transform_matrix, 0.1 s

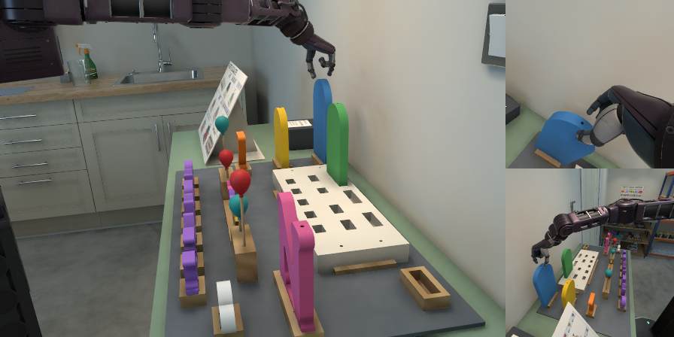R 747 -176 279, 14 13 -98, 90 -44 8, 19, tips 12 17 105, 13 61 106, 6 37 62, -8 33 56, -18 32 50. Base. Camera -62 -1059 463, 51 79 -36, 83 -56 -6
matrix: 0.420 0.896 0.144 0.747 0.890 -0.437 0.126 -0.176 0.176 0.076 -0.981 0.279; gripper: 0.019; thumb: 0.012 0.017 0.105; index: 0.013 0.061 0.106; middle: 0.006 0.037 0.062; ring: -0.008 0.033 0.056; little: -0.018 0.032 0.050
base: 0.000 0.000 0.000

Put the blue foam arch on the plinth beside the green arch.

matrix: 0.419 0.896 0.144 0.750 0.891 -0.437 0.125 -0.176 0.175 0.076 -0.982 0.262; gripper: 0.012; thumb: 0.012 0.023 0.105; index: 0.013 0.055 0.106; middle: 0.006 0.037 0.061
